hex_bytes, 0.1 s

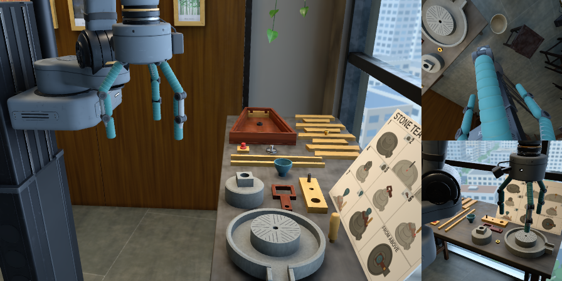R -118 243 662, 1 100 0, -7 0 -100, 128. Base. Camera 545, 0 37 93, 100 0 0

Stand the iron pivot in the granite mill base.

800800800800800800000885800800
